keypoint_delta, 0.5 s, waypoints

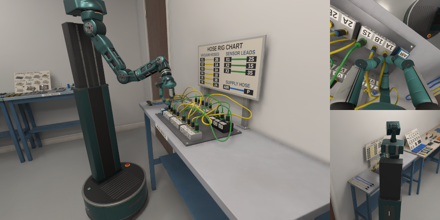R 10 258 970, 2 100 0, -34 1 94, 6, tips 0 -11 153, 9 5 153, -10 6 153. Base. Camera 1230, -2 30 95, 100 6 0

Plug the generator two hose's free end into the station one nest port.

R499519500498501506502501495t500500499i500500500m501499499 B500500500
